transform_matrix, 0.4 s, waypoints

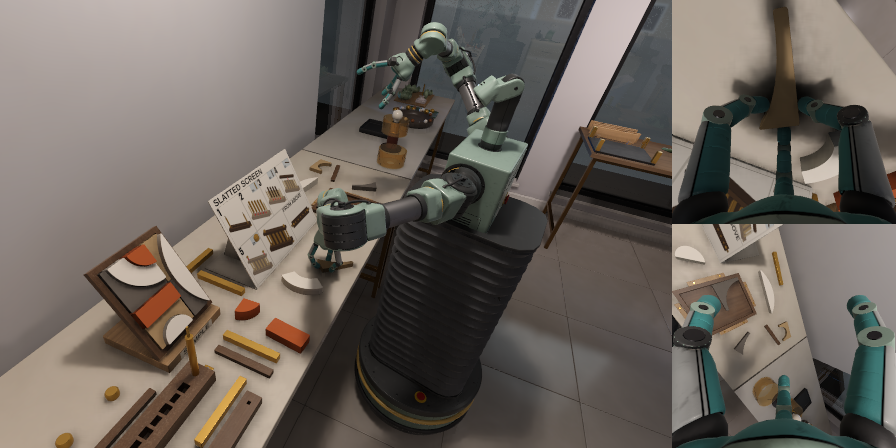R 457 -63 482, 60 23 -77, 69 -62 36, 142, tips 0 -82 147, 71 41 147, -71 41 147. L 338 347 21, 0 0 -100, -97 23 0, 38, tips 0 27 146, 24 -14 146, -23 -13 146. Base. Camera -120 1146 827, 40 -72 -57, -83 -54 11
right matrix: 0.395 0.694 0.602 0.457 0.748 -0.624 0.228 -0.063 0.534 0.360 -0.765 0.482; gripper: 0.142; thumb: 0.000 -0.082 0.147; index: 0.071 0.041 0.147; middle: -0.071 0.041 0.147
left matrix: -0.229 -0.973 -0.001 0.338 -0.973 0.229 -0.002 0.347 0.002 0.000 -1.000 0.021; gripper: 0.038; thumb: 0.000 0.027 0.146; index: 0.024 -0.014 0.146; middle: -0.023 -0.013 0.146
base: 0.000 0.000 0.000

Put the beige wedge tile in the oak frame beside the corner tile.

right matrix: 0.395 0.694 0.602 0.457 0.747 -0.624 0.229 -0.063 0.534 0.360 -0.765 0.482
left matrix: -0.230 -0.973 0.002 0.338 -0.973 0.230 0.000 0.347 0.000 -0.002 -1.000 0.019; gripper: 0.020; thumb: 0.000 0.021 0.145; index: 0.017 -0.010 0.144; middle: -0.016 -0.009 0.144
